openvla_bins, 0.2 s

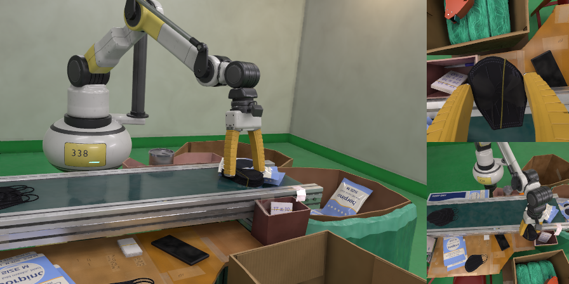R 84 83 1111, 3 100 6, -84 6 -54, 77. Camera 542, 8 -97 -23

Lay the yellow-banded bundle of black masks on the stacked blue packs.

135 108 155 128 118 126 174
